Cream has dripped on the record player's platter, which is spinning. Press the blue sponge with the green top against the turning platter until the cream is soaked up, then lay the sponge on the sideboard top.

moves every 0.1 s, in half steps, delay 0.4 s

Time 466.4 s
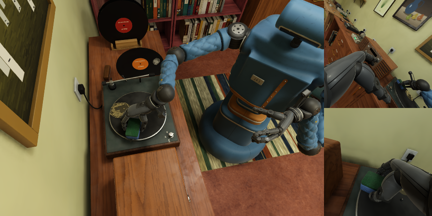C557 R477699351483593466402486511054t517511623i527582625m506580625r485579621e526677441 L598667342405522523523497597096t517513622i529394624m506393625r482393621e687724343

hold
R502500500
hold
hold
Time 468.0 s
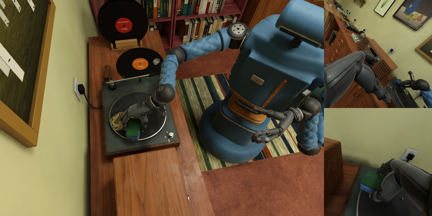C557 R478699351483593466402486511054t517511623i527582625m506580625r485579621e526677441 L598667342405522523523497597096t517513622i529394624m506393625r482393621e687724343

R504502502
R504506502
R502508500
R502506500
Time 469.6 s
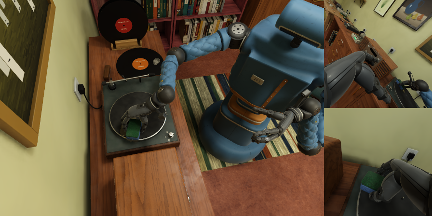C557 R478700351483592466402486511054t517511623i527582625m506581625r484580621e526678441 L598667342405522523523497597096t517513622i529394624m506393625r482393621e687724343

hold
hold
hold
hold
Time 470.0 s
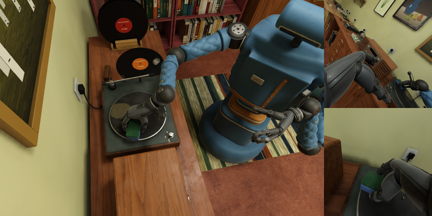C557 R478700351483592466402486511054t517511623i527582625m506581625r484580621e526678441 L598667342405522523523497597096t517513622i529394624m506393625r482393621e687724343

hold
hold
hold
hold
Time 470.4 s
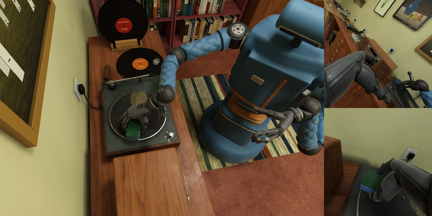C557 R478700351483592466402486511054t517511623i527582625m506581625r484580621e526678441 L598667342405522523523497597096t517513622i529394624m506393625r482393621e687724343

hold
hold
hold
hold
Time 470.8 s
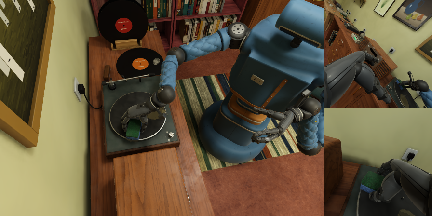C557 R478700351483592466402486511054t517511623i527582625m506581625r484580621e526678441 L598667342405522523523497597096t517513622i529394624m506393625r482393621e687724343

hold
hold
hold
hold
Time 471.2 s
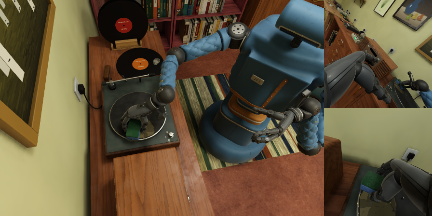C557 R478700351483592466402486511054t517511623i527582625m506581625r484580621e526678441 L598667342405522523523497597096t517513622i529394624m506393625r482393621e687724343

hold
hold
hold
hold
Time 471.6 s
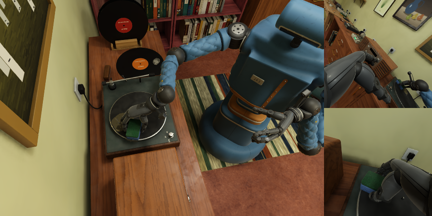C557 R478700351483592466402486511054t517511623i527582625m506581625r484580621e526678441 L598667342405522523523497597096t517513622i529394624m506393625r482393621e687724343

hold
hold
hold
hold
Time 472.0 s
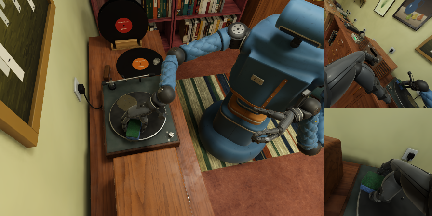C557 R478700351483592466402486511054t517511623i527582625m506581625r484580621e526678441 L598667342405522523523497597096t517513622i529394624m506393625r482393621e687724343

hold
hold
hold
hold
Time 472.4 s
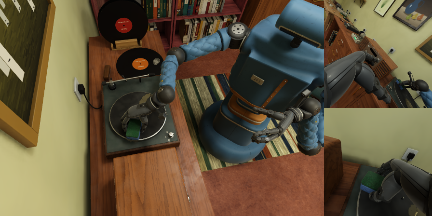C557 R478700351483592466402486511054t517511623i527582625m506581625r484580621e526678441 L598667342405522523523497597096t517513622i529394624m506393625r482393621e687724343

hold
hold
hold
hold
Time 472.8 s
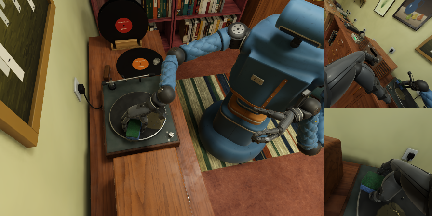C557 R478700351483592466402486511054t517511623i527582625m506581625r484580621e526678441 L598667342405522523523497597096t517513622i529394623m506393625r482393621e687724343

hold
hold
hold
hold
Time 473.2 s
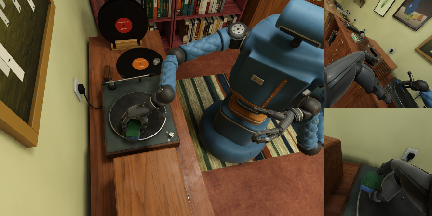C557 R478700351483592466402486511054t517511623i527582625m506581625r484580621e526678441 L598667342405522523523497597096t517513622i529394624m506393625r482393621e687724343

R505500511
R506500519
R504502523
R504502523
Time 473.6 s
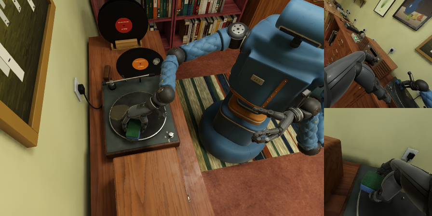C557 R478700351483592466402486511054t517511623i527582625m506581625r484580621e526678441 L598667342405522523523497597096t517513622i529394624m506393625r482393621e687724343

R506500523
R506500519
R505502513
hold
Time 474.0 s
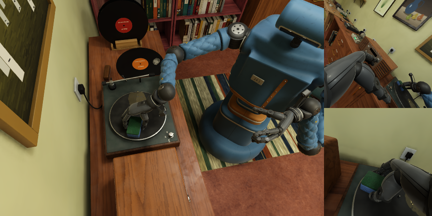C557 R478700354483592466402486511054t517511623i527582625m506581625r484580621e525678444 L598667342405522523523497597096t517513622i529394624m506393625r482393621e687724343

hold
hold
hold
hold
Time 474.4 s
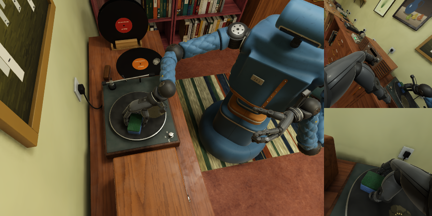C557 R478700358483592466402486511054t517511623i527582625m506581625r484580621e524679448 L598667342405522523523497597096t517513622i529394624m506393625r482393621e687724343

hold
hold
hold
hold
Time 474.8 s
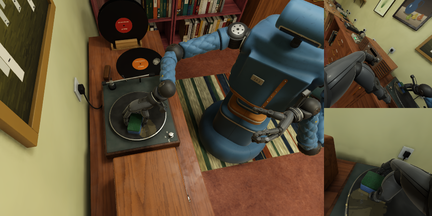C557 R479700358483592466402486511054t517511623i527582625m506581625r484580621e524679448 L598667342405522523523497597096t517513622i529394624m506393625r482393621e687724343

hold
hold
hold
hold
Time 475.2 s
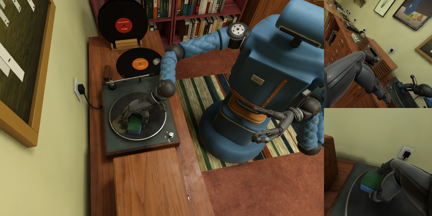C557 R479700358483592466402486511054t517511623i527582625m506581625r484580621e524679448 L598667342405522523523497597096t517513622i529394624m506393625r482393621e687724343

hold
hold
hold
hold
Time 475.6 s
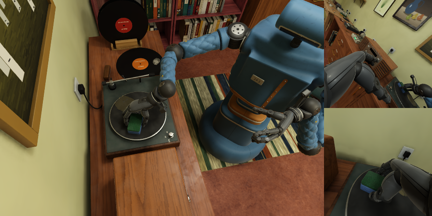C557 R479700358483592466402486511054t517511623i527582625m506581625r484580621e524679448 L598667342405522523523497597096t517513622i529394624m506393625r482393621e687724343

hold
hold
hold
hold
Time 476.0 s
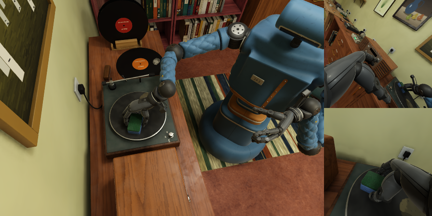C557 R479700358483592466402486511054t517511623i527582625m506581625r484580621e524679448 L598667342405522523523497597096t517513622i529394624m506393625r482393621e687724343

hold
hold
hold
hold
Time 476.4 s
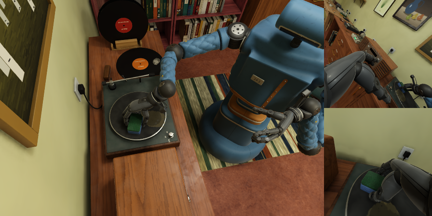C557 R479700358483592466402486511054t517511623i527582625m506581625r484580621e524679448 L598667342405522523523497597096t517513622i529394624m506393625r482393621e687724343

hold
hold
hold
hold
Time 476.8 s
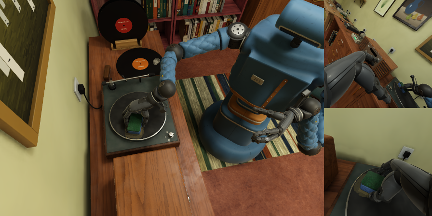C557 R479700358483592466402486511054t517511623i527582625m506581625r484580621e524679448 L598667342405522523523497597096t517513622i529394624m506393625r482393621e687724343

hold
hold
hold
hold
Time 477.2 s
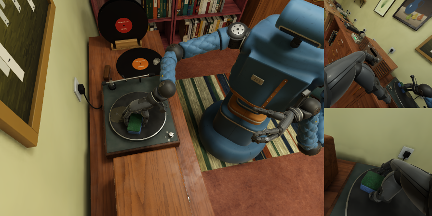C557 R479700358483592466402486511054t517511623i527582625m506581625r484580621e524679448 L598667342405522523523497597096t517513622i529394624m506393625r482393621e687724343

hold
hold
hold
hold
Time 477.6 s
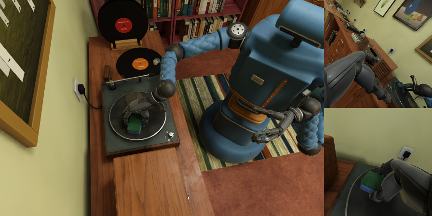C557 R479700358483592466402486511054t517511623i527582625m506581625r484580621e524679448 L598667342405522523523497597096t517513622i529394624m506393625r482393621e687724343

hold
R502500500
R502498500
hold
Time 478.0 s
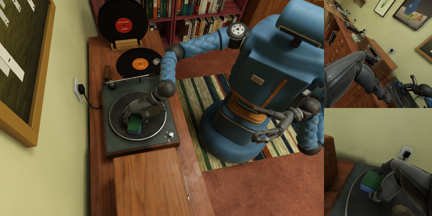C557 R479700358483592466402486511054t517511623i527582625m506581625r484580621e524679448 L598667342405522523523497597096t517513622i529394624m506393625r482393621e687724343

hold
R502498500498500500500
hold
hold
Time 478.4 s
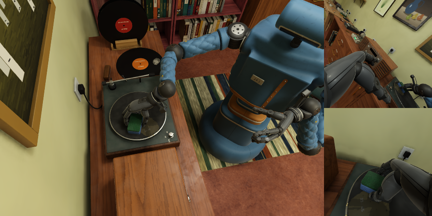C557 R479700358483593466402486511054t517511623i527582625m506581625r484580621e524679448 L598667342405522523523497597096t517513622i529394624m506393625r482393621e687724343

hold
hold
hold
hold
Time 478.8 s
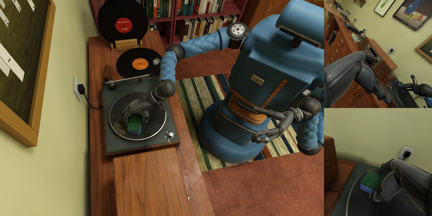C557 R479700357483592465402486511054t517511623i527582625m506581625r484580621e524679448 L598667342405522523523497597096t517513622i529394624m506393625r482393621e687724343

hold
hold
hold
hold
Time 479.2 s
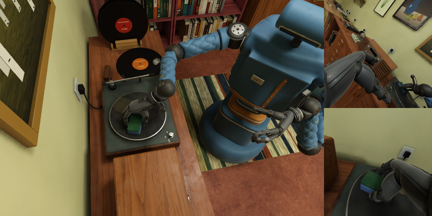C557 R478700358483592465402486511054t517511623i527582625m506581625r484580621e524679448 L598667342405522523523497597096t517513622i529394624m506393625r482393621e687724343

hold
hold
hold
hold
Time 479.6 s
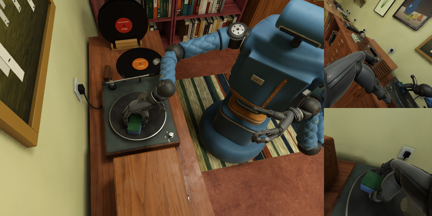C557 R478700358483592465402486511054t517511623i527582625m506581625r484580621e524679448 L598667342405522523523497597096t517513622i529394624m506393625r482393621e687724343

hold
hold
hold
hold
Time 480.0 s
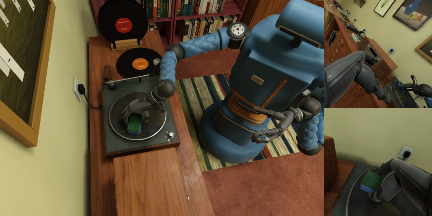C557 R478700358483592465402486511054t517511623i527582625m506581625r484580621e524679448 L598667342405522523523497597096t517513622i529394624m506393625r482393621e687724343

hold
hold
hold
hold
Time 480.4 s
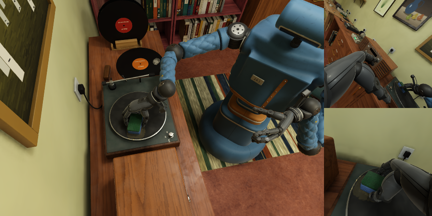C557 R478700358483592465402486511054t517511623i527582625m506581625r484580621e524679448 L598667342405522523523497597096t517513622i529394624m506393625r482393621e687724343

hold
hold
hold
hold
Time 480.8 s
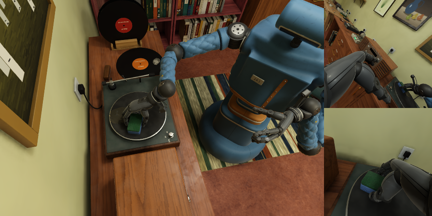C557 R478700358483592465402486511054t517511623i527582625m506581625r484580621e524679448 L598667342405522523523497597096t517513622i529394624m506393625r482393621e687724343

hold
hold
hold
hold
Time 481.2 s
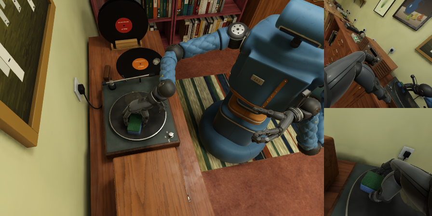C557 R478700358483592465402486511054t517511623i527582625m506581625r484580621e524679448 L598667342405522523523497597096t517513622i529394624m506393625r482393621e687724343

hold
hold
hold
hold
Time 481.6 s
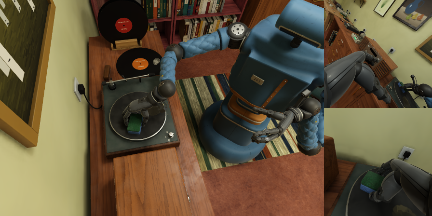C557 R478700358483592465402486511054t517511623i527582625m506581625r484580621e524679448 L598667342405522523523497597096t517513622i529394624m506393625r482393621e687724343

hold
hold
hold
hold
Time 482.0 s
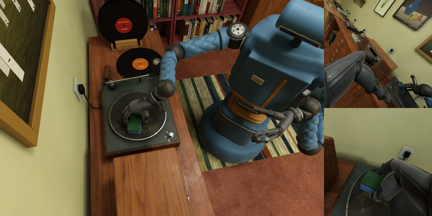C557 R478700358483592465402486511054t517511623i527582625m506581625r484580621e524679448 L598667342405522523523497597096t517513622i529394624m506393625r482393621e687724343

hold
hold
hold
hold
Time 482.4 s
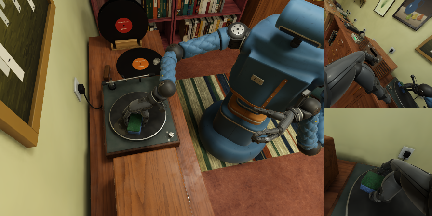C557 R478700358483592465402486511054t517511623i527582625m506581625r484580621e524679448 L598667342405522523523497597096t517513622i529394624m506393625r482393621e687724343

hold
hold
hold
hold
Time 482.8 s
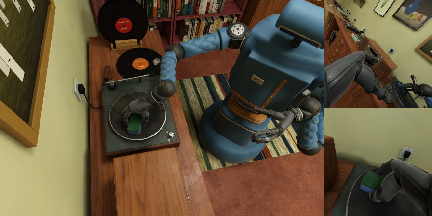C557 R478700358483592465402486511054t517511623i527582625m506581625r484580621e524679448 L598667342405522523523497597096t517513622i529394624m506393625r482393621e687724343

hold
hold
hold
hold
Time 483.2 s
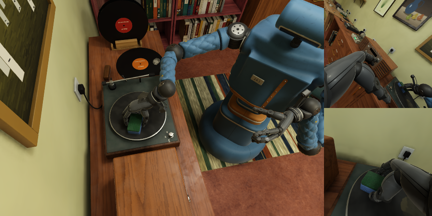C557 R478700358483592465402486511054t517511623i527582625m506581625r484580621e524679448 L598667342405522523523497597096t517513622i529394624m506393625r482393621e687724343

hold
hold
hold
hold
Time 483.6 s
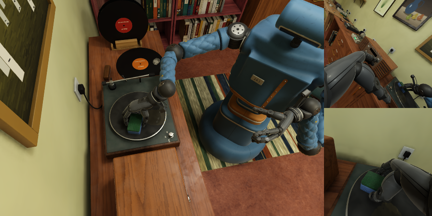C557 R478700358483592465402486511054t517511623i527582625m506581625r484580621e524679448 L598667342405522523523497597096t517513622i529394624m506393625r482393621e687724343

hold
hold
hold
hold
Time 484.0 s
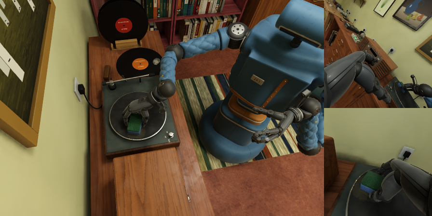C557 R478700358483592465402486511054t517511623i527582625m506581625r484580621e524679448 L598667342405522523523497597096t517513622i529394624m506393625r482393621e687724343

hold
hold
hold
hold
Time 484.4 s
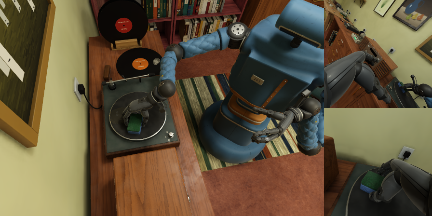C557 R478700358483592465402486511054t517511623i527582625m506581625r484580621e524679448 L598667342405522523523497597096t517513622i529394624m506393625r482393621e687724343

hold
hold
hold
hold
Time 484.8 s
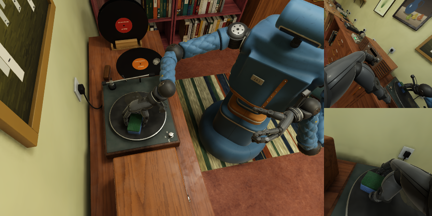C557 R478700358483592465402486511054t517511623i527582625m506581625r484580621e524679448 L598667342405522523523497597096t517513622i529394624m506393625r482393621e687724343

hold
hold
hold
hold
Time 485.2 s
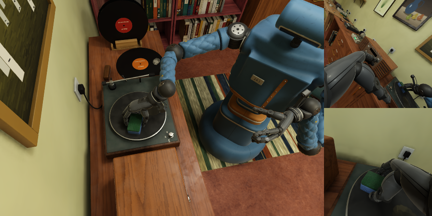C557 R478700358483592465402486511054t517511623i527582625m506581625r484580621e524679448 L598667342405522523523497597096t517513622i529394624m506393625r482393621e687724343

hold
hold
hold
hold
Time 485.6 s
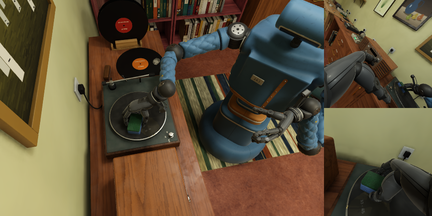C557 R478700358483592465402486511054t517511623i527582625m506581625r484580621e524679448 L598667342405522523523497597096t517513622i529394624m506393625r482393621e687724343

hold
hold
hold
hold
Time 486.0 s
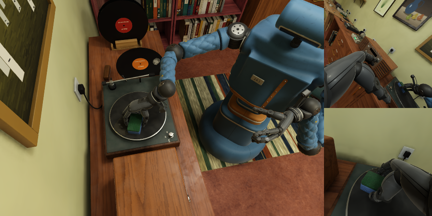C557 R478700358483592465402486511054t517511623i527582625m506581625r484580621e524679448 L598667342405522523523497597096t517513622i529394624m506393625r482393621e687724343

hold
hold
hold
hold
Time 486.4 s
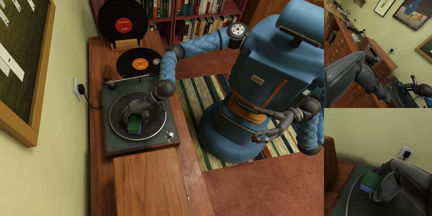C557 R478700358483592465402486511054t517511623i527582625m506581625r484580621e524679448 L598667342405522523523497597096t517513622i529394624m506393625r482393621e687724343

hold
hold
hold
hold
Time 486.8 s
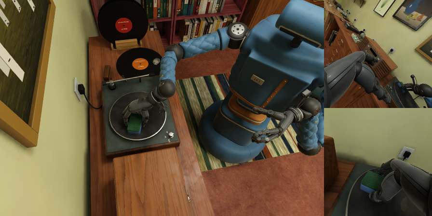C557 R478700358483592465402486511054t517511623i527582625m506581625r484580621e524679448 L598667342405522523523497597096t517513622i529394624m506393625r482393621e687724343

hold
hold
hold
hold
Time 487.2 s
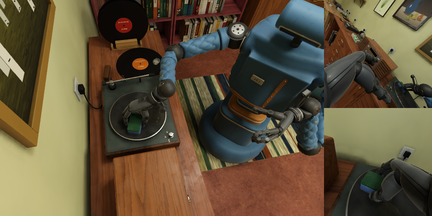C557 R478700358483592465402486511054t517511623i527582625m506581625r484580621e524679448 L598667342405522523523497597096t517513622i529394624m506393625r482393621e687724343

hold
hold
hold
hold
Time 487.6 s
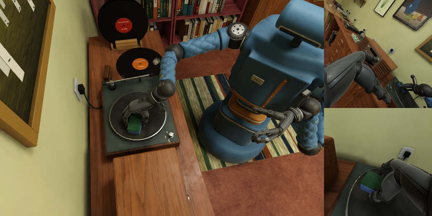C557 R478700358483592465402486511054t517511623i527582625m506581625r484580621e524679448 L598667342405522523523497597096t517513622i529394624m506393625r482393621e687724343

hold
hold
hold
hold
